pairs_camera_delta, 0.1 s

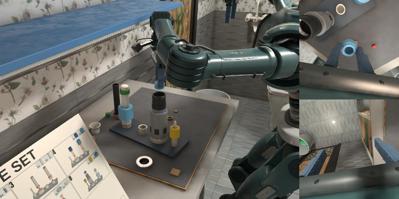R 375 -379 1247, 1 89 46, -45 41 -79, 110. L 35 -64 952, -1 89 45, -17 -45 88, 35. Base. Camera 1427, -1 -89 -46

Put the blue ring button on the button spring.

R: position x=+0 y=+0 z=+0 | L: position x=+2 y=-11 z=-49 rotation rx=+0.0 ry=+0.3 rz=-0.5 grip=-3 | base forward=+0 left=+0 turn_left=+0.0
